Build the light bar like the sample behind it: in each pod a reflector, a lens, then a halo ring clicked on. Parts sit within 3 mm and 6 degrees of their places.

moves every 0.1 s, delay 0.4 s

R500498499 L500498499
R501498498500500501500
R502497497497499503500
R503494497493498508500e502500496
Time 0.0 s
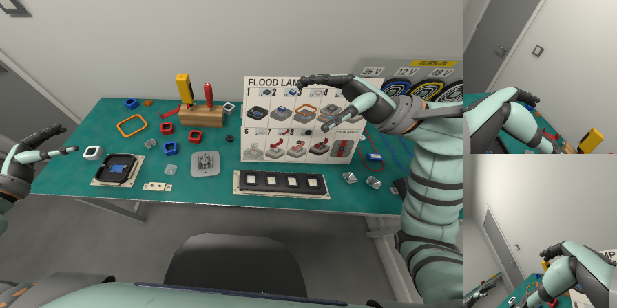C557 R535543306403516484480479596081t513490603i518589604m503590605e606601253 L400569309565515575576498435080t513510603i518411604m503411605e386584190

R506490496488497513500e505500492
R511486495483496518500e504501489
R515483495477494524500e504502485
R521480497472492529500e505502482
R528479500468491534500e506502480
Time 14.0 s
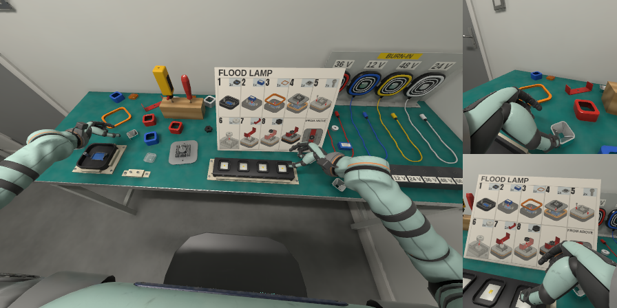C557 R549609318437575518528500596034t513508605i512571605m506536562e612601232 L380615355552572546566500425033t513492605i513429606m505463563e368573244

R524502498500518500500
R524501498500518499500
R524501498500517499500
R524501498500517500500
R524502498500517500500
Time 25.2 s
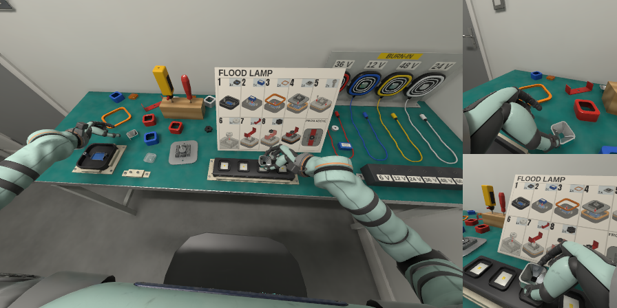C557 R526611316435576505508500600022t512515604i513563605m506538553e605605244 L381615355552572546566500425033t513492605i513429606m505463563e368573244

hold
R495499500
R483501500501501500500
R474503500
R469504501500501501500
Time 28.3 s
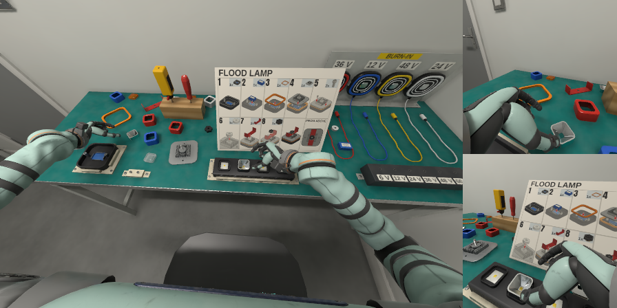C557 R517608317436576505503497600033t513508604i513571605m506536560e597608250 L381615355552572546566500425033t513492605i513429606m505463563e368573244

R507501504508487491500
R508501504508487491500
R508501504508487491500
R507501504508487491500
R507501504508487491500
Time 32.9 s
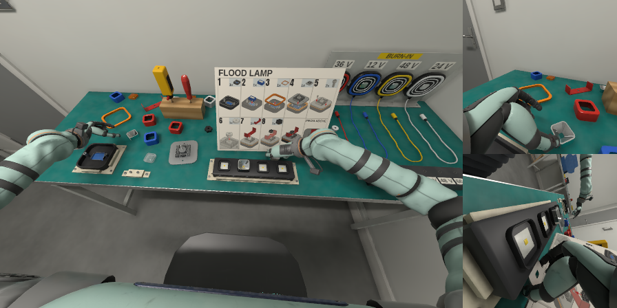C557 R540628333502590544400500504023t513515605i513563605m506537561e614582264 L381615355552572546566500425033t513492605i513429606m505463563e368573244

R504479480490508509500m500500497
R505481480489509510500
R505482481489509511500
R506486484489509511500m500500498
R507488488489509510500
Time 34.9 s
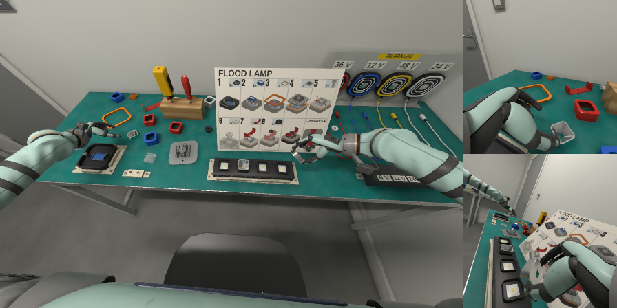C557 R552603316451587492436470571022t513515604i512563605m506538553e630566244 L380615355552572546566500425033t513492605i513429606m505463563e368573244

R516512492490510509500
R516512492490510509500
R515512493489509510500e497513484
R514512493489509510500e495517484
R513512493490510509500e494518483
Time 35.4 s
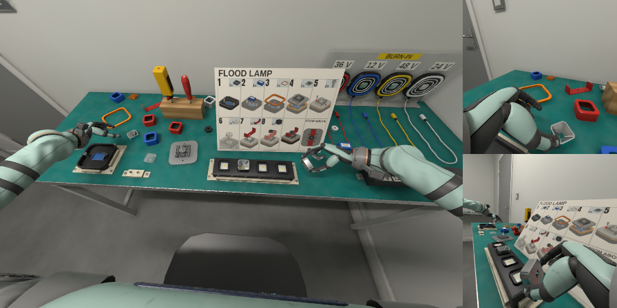C557 R561609312431571485458478588022t513515604i512563605m506538553e630569235 L380615355552572546566500425033t513492605i513429606m505463563e368573244

R513511493490510509500e494517483
R512510494490509509500e493516485
R510508495492507507500e494512488
R507507496495505505500e495510491
R503509497498503503500e493513495
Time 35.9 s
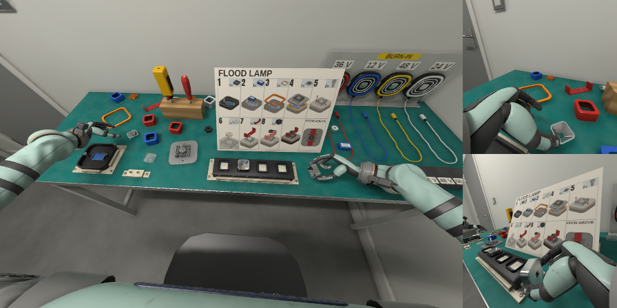C557 R568616308417554487478491597022t513515604i512563605m506538553e629576225 L380615355552572546566500425033t513492605i513429606m505463563e368573244

R501512499e491517497
R500513499e491515500
R500512499e494510501
R500509499e496506502
R500507499e497505502
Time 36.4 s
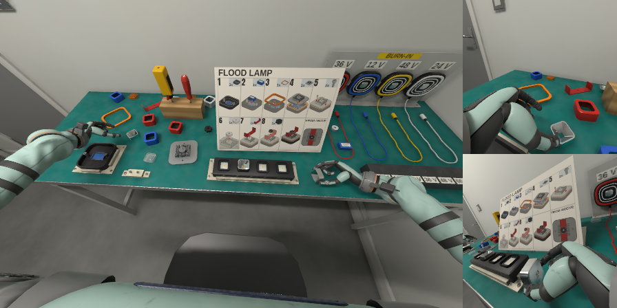C557 R572621307410543490489499599022t513515604i512563605m506538553e625584219 L380615355552572546566500425033t513492605i513429606m505463563e368573244

R500503499e498503501
Re500501501
hold
hold
Rt500511498i501489498
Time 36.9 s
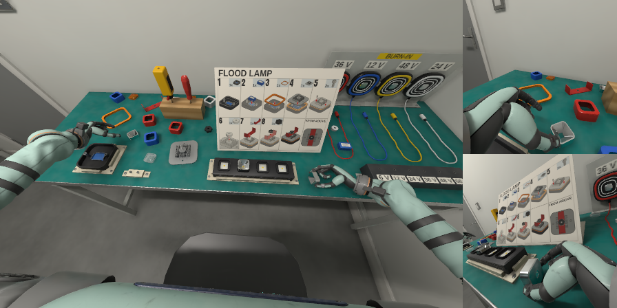C557 R572627307410543490489499599022t513515604i512563605m506538553e622589219 L380615355552572546566500425033t513492605i513429606m505463563e368573244

Rt500504500i500496500
Rt500499500i500501500
Rt500499500i500501500
Rt500498500i500502500
Rt500498500i500502500
Rt500494500i500506500m500500501
Rt500494500i500507500m500499505
Rm500499506
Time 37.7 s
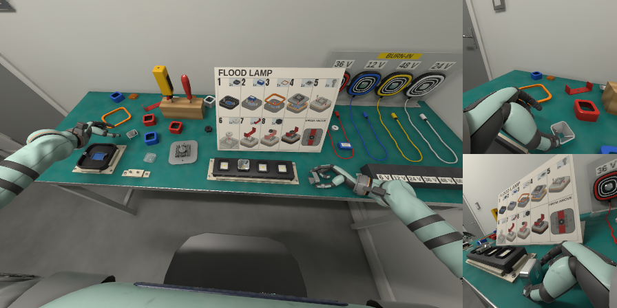C557 R572627307411544490489499599025t513514605i512564605m506538553e622589218 L380615355552572546566500425033t513492605i513429606m505463563e368573244

Rm500499506
R500498499500500499500m500500505
R500495499500500495500
R500493499501500491500
R499490499502500487500
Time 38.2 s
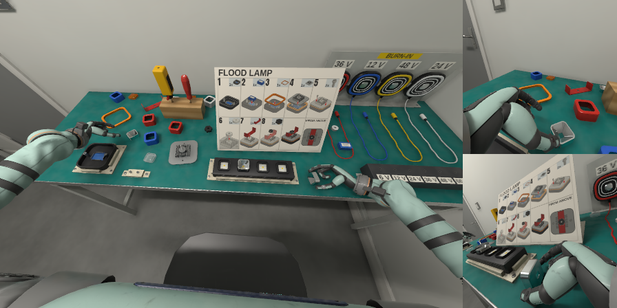C557 R572627307411544490489499599034t512508605i512571605m506537557e622589218 L380615355552572546566500425033t513492605i513429606m505463563e368573244

R499489499502500484500
R499490499502500482500
R498492499502500482500
R498494499502500483500
R498494499502500483500
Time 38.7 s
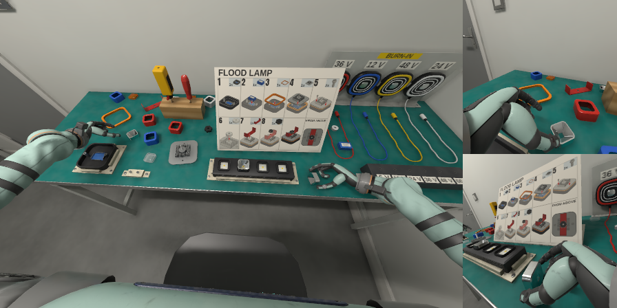C557 R572625307417555491489500599035t512507605i512572605m506536562e626583219 L380615355552572546566500425033t513492605i513429606m505463563e368573244

R498494499502500483500
R498494498502499483500
R498495498502500482500
R499495499502500482500
R499495500502500482500
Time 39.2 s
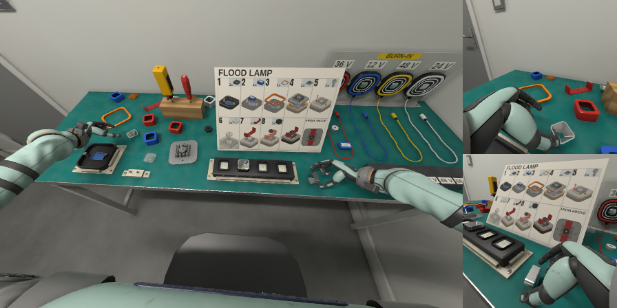C557 R572622307440580493489500599035t512507605i512572605m506537562e633561226 L380615355552572546566500425033t513492605i513429606m505463563e368573244

R498496500502500482500
R497497499503500483500
R497497499503500483500
R497498499502500482500
R496498499502500482500
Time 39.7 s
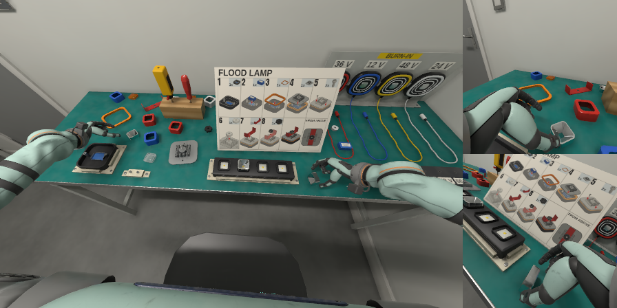C557 R572621307470595496488500599035t512507605i512572605m506536562e633559230 L380615355552572546566500425033t513492605i513429606m505463563e368573244

R496498498502500482500
R497498498502500482500
R497499499502500482500
R497499499502500482500
R497499498502501482500
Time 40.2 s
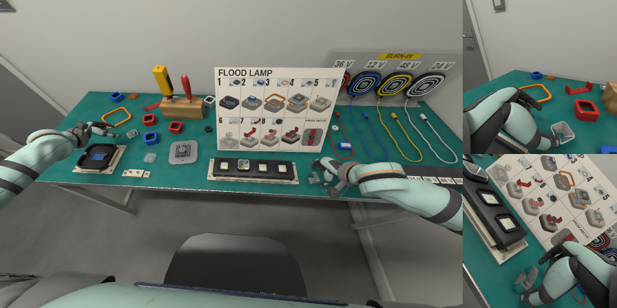C557 R571620307503600501489500599035t512507605i512572605m506536562e631567237 L380615355552572546566500425033t513492605i513429606m505463563e368573244

R497499498502501482500
R498499499502500482500
R498499499502500483500
R498500499501500487500
R499499499501500490500
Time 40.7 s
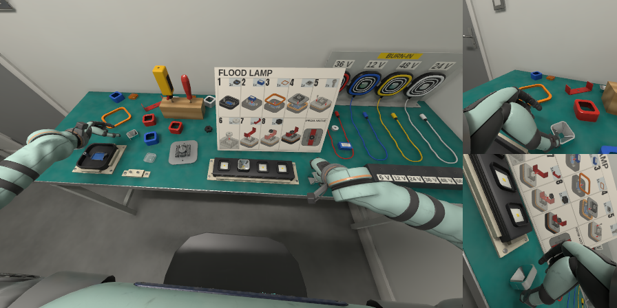C557 R570620306536593504489500599035t512507605i512572605m506536562e624580248 L380615355552572546566500425033t513492605i513429606m505463563e368573244

R500499499
hold
hold
hold
R500506499
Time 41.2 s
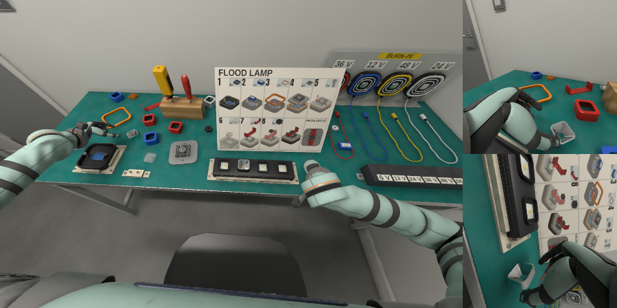C557 R569619307560580507489500599035t512507605i512572605m506536562e615591253 L381615355552572546566500425033t513492605i513429606m505463563e368573244

R500512500
R500512500500499500500e502496502
R501510499t500503500i500498500e502496502
R501506499t500508500i500492500e500498501
R500502499t500512500i500488500e499500501
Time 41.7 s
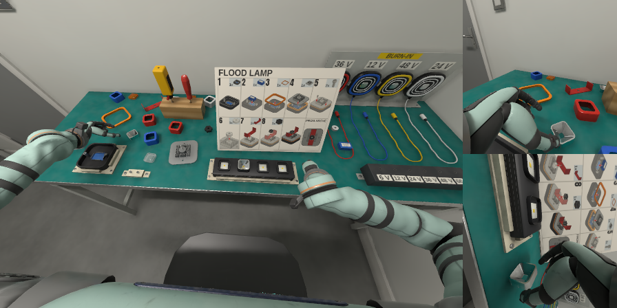C557 R569621307561579507489500599035t512507605i512572605m506536562e614591253 L381615355552572546566500425033t513492605i513429606m505463563e368573244

R500500499t501501500i501499500e499500501
Rt500506499i501494499m500500499e500500501
Rt501510498i502490498m500500497
Rt501514498i501486498
R501496499t501513498m500500497
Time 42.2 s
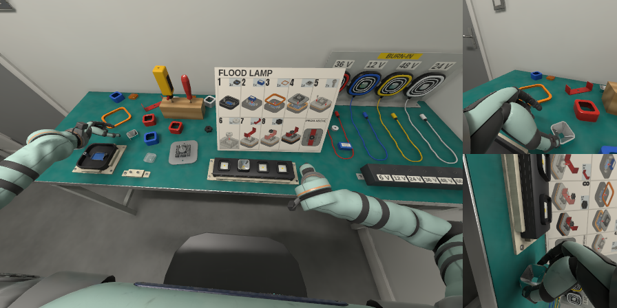C557 R569626307561579507488500599026t512513605i512566605m506536562e615591253 L381615355552572546566500425033t513492605i513429606m505463563e368573244

R501486499t501514498i501487498m500500497
R500475501
R500471509500500503500i502486497m500500497e500493509
R500472519500500507500
R500476529499500512500
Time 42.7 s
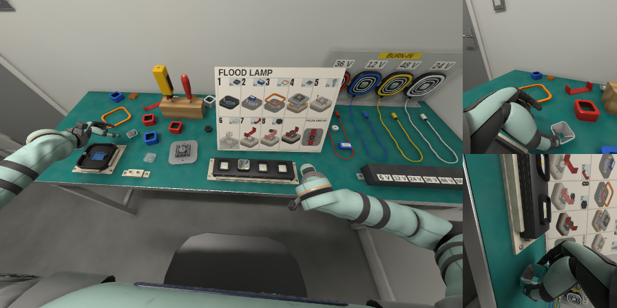C557 R569625307561579507488500599022t513516604i512563605m506537559e615590253 L381615355552572546566500425033t513492605i513429606m505463563e368573244

R502481534499499515500m500500498
R506479529500500517500
R510477520501502517500
R512476514501503517500t501514497m500501499
R512476512500503518500
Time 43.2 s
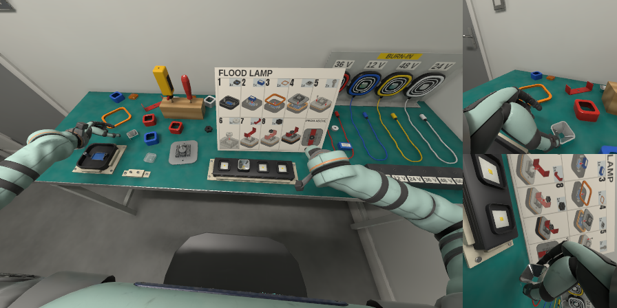C557 R569612317550587506488500599022t513516605i513563605m506537555e616585259 L381615355552572546566500425033t513492605i513429606m505463563e368573244

R511476512500503518500
R511477511500503517500
R509481508500502517500
R506485504500502517500
R502490498499502517500
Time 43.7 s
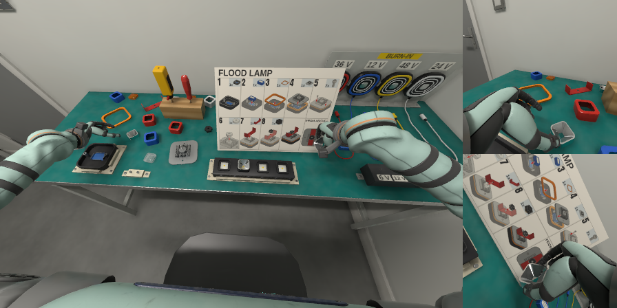C557 R573600328519598505493497600022t513516605i513563605m506537553e622574257 L380615355552572546566500425033t513492605i513429606m505463563e368573244

R498496492499502517500
R493502487500501517500
R490506484500501517500
R489510483500501517500
R490512484500501517500
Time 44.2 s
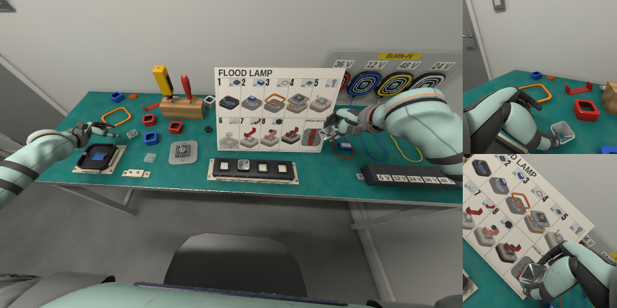C557 R574592330486599503498496600022t513516604i513563605m506538553e626570251 L380615355552572546566500425033t513492605i513429606m505463563e368573244

R490514485500501518500
R491516487499501518500
R491518489499501517500e486529478
R492519490499502517500
R492519490500502517500
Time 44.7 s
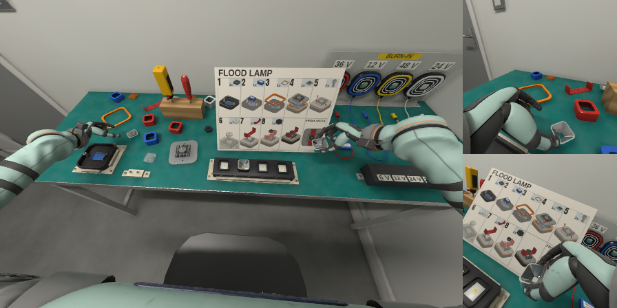C557 R568597322455589504502496600022t513516604i513563605m506538553e626579238 L380615355552572546566500425033t513492605i513429606m505463563e368573244

R492519490500501516500
R493515492500501513500
R495509494500501509500
R498504497
R500500499500500501500
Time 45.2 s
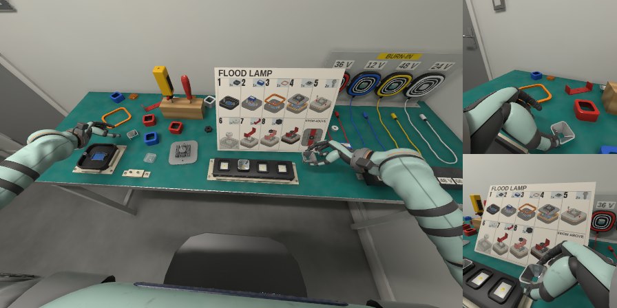C557 R562607317429570505505499600022t513516604i513563605m506538553e619594225 L380615355552572546566500425033t513492605i513429606m505463563e368573244

hold
hold
R489501499
R477503499
R471503499501500499500e484517507
R470504500
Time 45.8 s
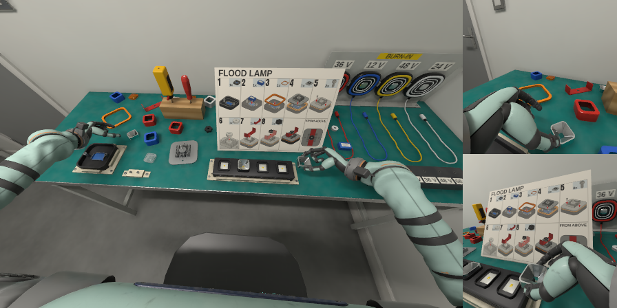C557 R560611315421561506507499600022t513516604i513563605m506538553e614599220 L381615355552572546566500425033t513492605i513429606m505463563e368573244

R478507500501500500500
R488509499
R496509498
R500508498
R501507499
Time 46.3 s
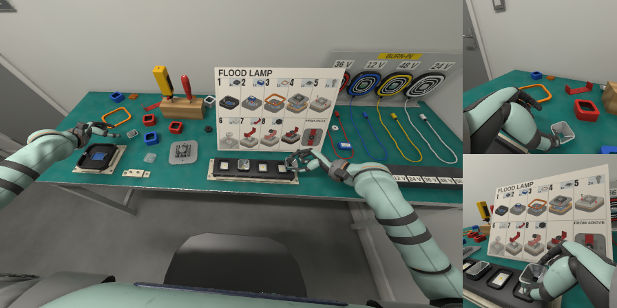C557 R548613315422562506507499600022t513516604i513563605m506538553e608605223 L381615355552572546566500425033t513492605i513429606m505463563e368573244

R501506500
hold
hold
hold
Rt500507499i500493499 L507508504
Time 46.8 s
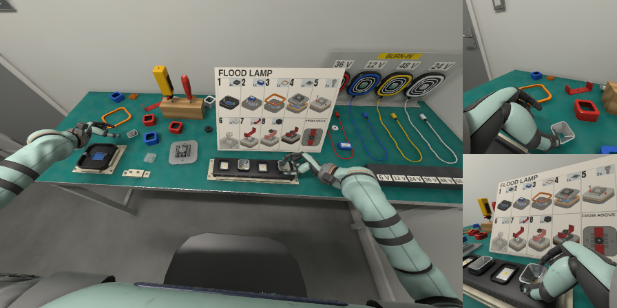C557 R545619315422562506506498600022t513516604i513563605m506538553e605608222 L380615355552572546566500425033t513492605i513429606m505463563e368573244

R500498499t500499500i500499500 L513518510
Ri500501500 L513521511
R501498499t500499500i500502500 L513520510
R501497499t500499500i500502500 L511516508
R502495499t500498500i500503500 L508511505t500499500i500502500
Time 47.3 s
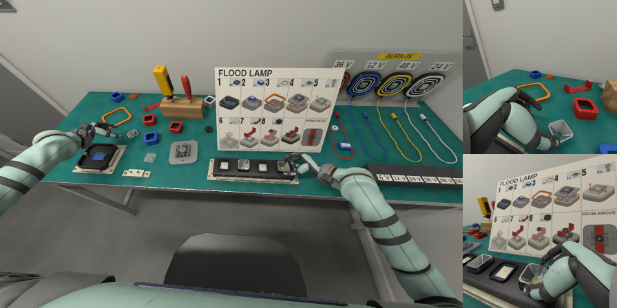C557 R545619315422562506506498600022t513516604i513563605m506538553e605608222 L382617356553572546566500425033t513492605i513429606m505463563e369575245

R507487498t500493500i500506500m500499503 L505506502t500493500i500507500
R514479498500501500500t500494500i500505500m500500505 L502502500t500489500i500511500
R521474498500502499500 Lt500494500i500507500
R528473497500503498500m500500505 Lt500496499i500505499m500500499
R537480496499505497500m500499504e518480490 Lt500492498i500509498m500500497
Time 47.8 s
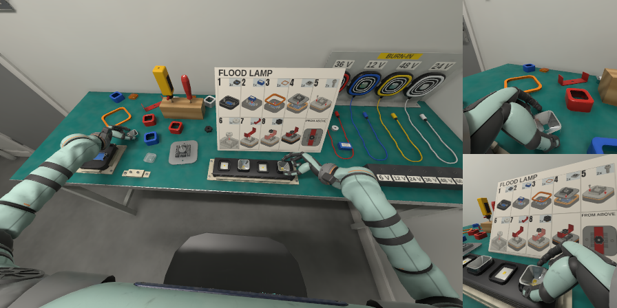C557 R545618315422562506506498600027t513513605i513567605m506538553e605608222 L388628361553572546566500425033t513492605i513430606m505463563e375585250

R545488496498508496500m500499504e515481484 Lt501486497i501513497
R549493495498510494500e514481481 Lm500500497
R548495495498510494500e512482482 Lt501485497i502514497m500500497
R539496497499508495500e508486487
R528497498499506496500e505491491 Lm500500497
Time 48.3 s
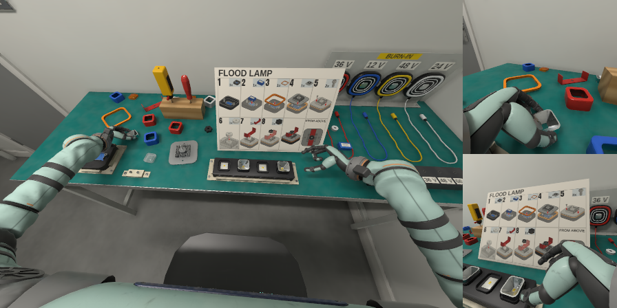C557 R561606314425565511513499599034t513507605i513571605m506537561e615599220 L388628362552572546566500425023t513486604i513437605m505463561e375586251

R514498498
hold
Lm500500498
R500499499
L500496499
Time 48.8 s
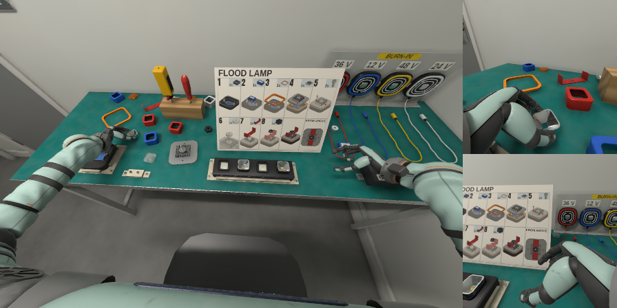C557 R581605313433571519527500596034t513507605i513571605m506536562e620590211 L388628362552572546566500425022t513485604i513437605m505463557e375586251

L501486499m500499498
L501474499
L501465499
L503462498
L509466495500502500500
L517473492500505500500
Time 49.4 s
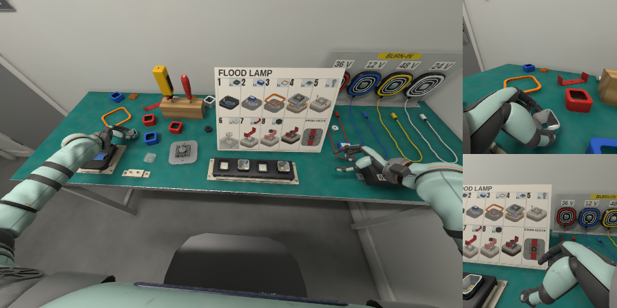C557 R582605313433572519528500596034t513507605i513571605m506536562e621589211 L388626362552572546566500425022t513485604i513437605m505463554e375585251

L527483487500508500500
L536492482500510500500
L541497480500511499500
L544500479500512499500
L545501479500512500500
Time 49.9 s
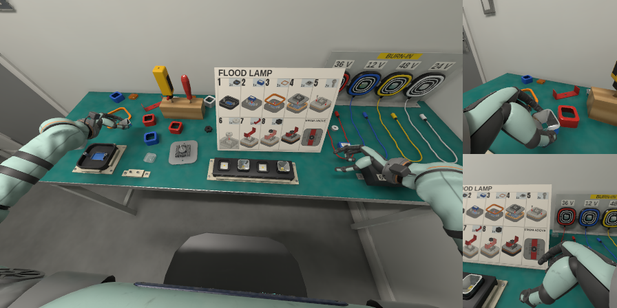C557 R582605313433572519528500596034t513507605i513571605m506536562e621589211 L392609360554572544564500423022t513485604i513437605m505462553e370576249

L545502478500512500500
L545501478500512499500
L545500479500512499500
L545501479500513499500
L545501479500513499500
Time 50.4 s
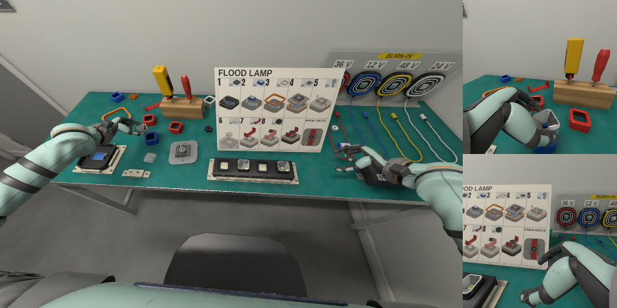C557 R582605313433572519528500596034t513507605i513571605m506536562e621589211 L415608349561572533547500412022t513485604i513437605m505462553e369576246

L545501479500512500500
L545501479500512500500
L545500479500512499500
L545500479500512499500
L544501479500512500500
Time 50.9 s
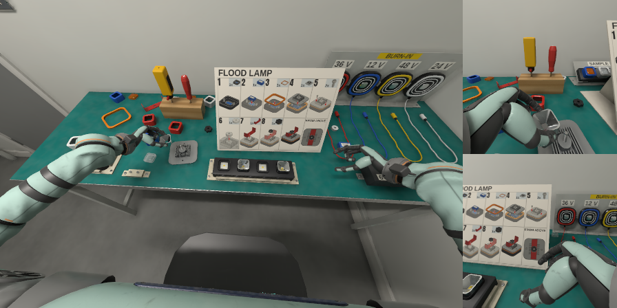C557 R582605313433572519528500596034t513507605i513571605m506536562e621589211 L440609337567572518526500403022t513485604i513437605m505462553e372581247

L541501480500512500500
L532500484500509500500
L523499489499506500500
L512499494
L503498497500501499500
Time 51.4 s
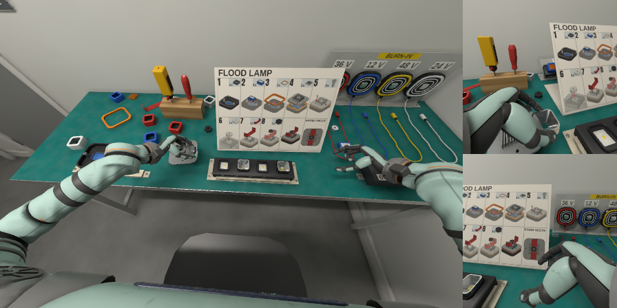C557 R582605313433572519528500596034t513507605i513571605m506536562e620589211 L465610325570572503504500400022t513485604i513437605m505462553e378590253

hold
hold
L499499500
hold
L506500499
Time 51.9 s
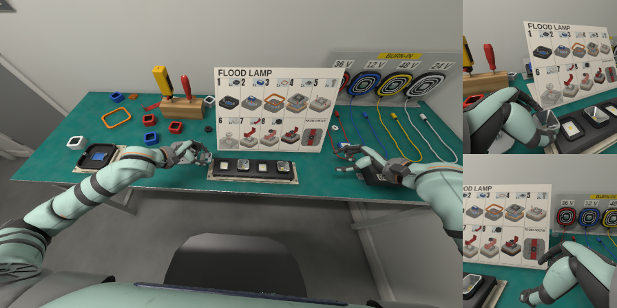C557 R582605313433572519528500596034t513507605i513571605m506536562e620589211 L475611320569572496494499400022t513485604i513437605m505462553e383594257

L517502498500500501500
L526503497
L532503497
L527505497
L516509497
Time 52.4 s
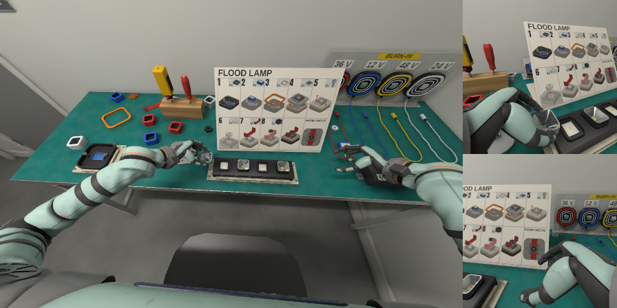C557 R582605313433572519528500596034t513507605i513571605m506536562e620589211 L476611320570571496494500400022t513485604i513437605m505462553e384594258

L507510498
L501509499
L499507499
L499506499
L499504499
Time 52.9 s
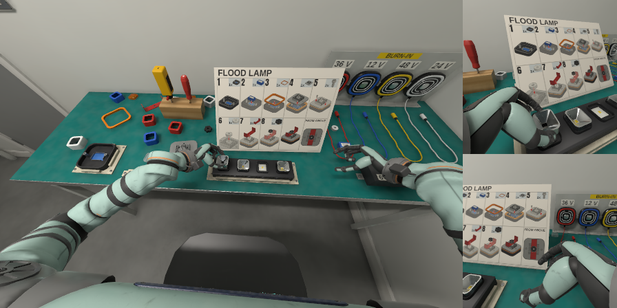C557 R582605313433572519528500596034t513507605i513571605m506536562e620589211 L490614319569572495494499400022t513485604i513437605m505462553e395604262

L500501499
L500500500500500501500
hold
hold
L500498499
